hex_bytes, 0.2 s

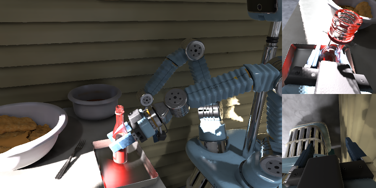R 69 642 1045, 20 98 7, -34 1 94, 94. L -76 386 586, -85 50 -19, -22 0 98, 49. Camera 1206, 1 37 93, 100 -1 0

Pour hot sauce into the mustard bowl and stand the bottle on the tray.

8008018008008008000007BF7F181E7F98097F91C5
